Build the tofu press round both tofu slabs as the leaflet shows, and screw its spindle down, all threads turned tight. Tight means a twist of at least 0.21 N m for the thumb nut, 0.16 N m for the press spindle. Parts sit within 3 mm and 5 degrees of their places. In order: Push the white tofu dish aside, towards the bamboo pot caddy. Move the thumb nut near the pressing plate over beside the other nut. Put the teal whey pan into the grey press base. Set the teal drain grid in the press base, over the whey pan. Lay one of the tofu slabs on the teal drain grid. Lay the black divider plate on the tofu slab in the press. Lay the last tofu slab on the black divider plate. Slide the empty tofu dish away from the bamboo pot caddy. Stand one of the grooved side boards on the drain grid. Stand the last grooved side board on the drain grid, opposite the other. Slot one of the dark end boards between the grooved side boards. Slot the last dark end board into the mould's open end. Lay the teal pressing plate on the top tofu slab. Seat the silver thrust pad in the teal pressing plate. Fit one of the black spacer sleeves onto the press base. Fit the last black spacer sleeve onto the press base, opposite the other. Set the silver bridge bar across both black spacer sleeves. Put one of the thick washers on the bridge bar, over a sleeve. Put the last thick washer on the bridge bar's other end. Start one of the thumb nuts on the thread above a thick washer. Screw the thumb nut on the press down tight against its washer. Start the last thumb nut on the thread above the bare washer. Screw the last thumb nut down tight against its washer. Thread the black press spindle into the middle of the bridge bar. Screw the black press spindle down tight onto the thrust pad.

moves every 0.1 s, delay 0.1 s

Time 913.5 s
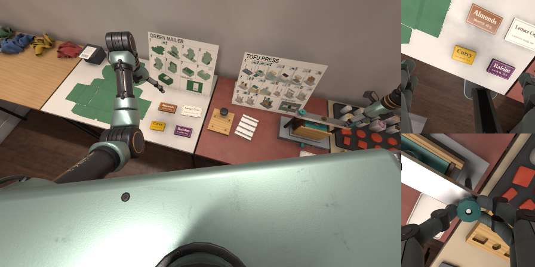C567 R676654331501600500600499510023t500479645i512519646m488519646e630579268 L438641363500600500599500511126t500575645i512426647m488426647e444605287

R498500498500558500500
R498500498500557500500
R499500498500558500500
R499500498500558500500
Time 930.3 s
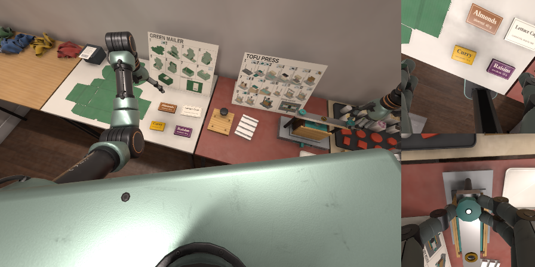C567 R676655331500600500480500402027t500477646i512521646m488522647e629580268 L438641363500600500599500511126t500575645i512426647m488426647e443605287

R498498498500452500500t500497500m500502500
R498498498500446500500
R499498498500443499500t500499500i500501500
R499498498500442500500i500501500
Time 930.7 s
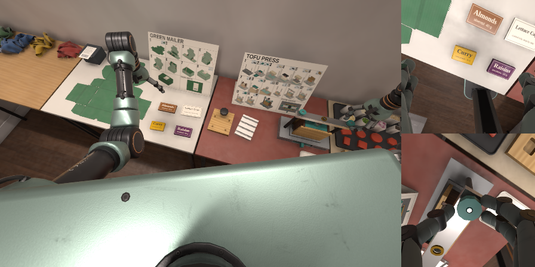C567 R676655331500600500552500414034t500474646i512524646m488524647e629580268 L438641363500600500599500511126t500575645i512426647m488426647e443605287

R498498497500443500500
R498498498501443500500m500501500
R498498498500443500500
R499498497500442500500
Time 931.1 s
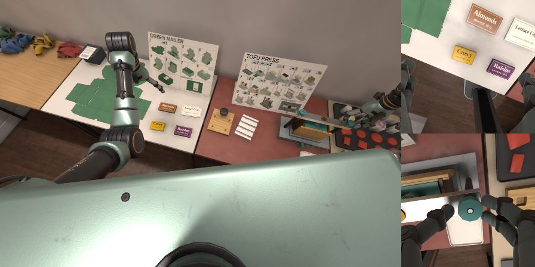C567 R676655331500600500599500484034t500474646i512525646m488525647e629579268 L438641363500600500599500511126t500575645i512426647m488426647e443605287

R499499497500442500500
R499498497500442500500
R499498498500442500500
R499498498500442500500
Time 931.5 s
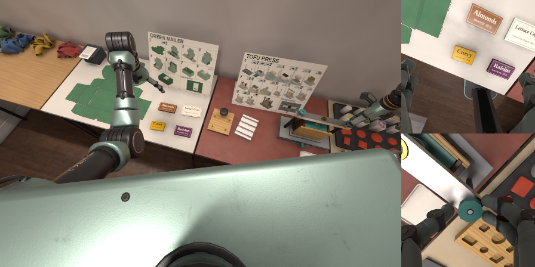C567 R676655331500600500577500564034t500474646i512525646m488525647e629579267 L438641363500600500599500511126t500575645i512426647m488426647e443605287

R499499498500441500500
R499499497500443500500
R499498498500443500500
R500498498500442500500
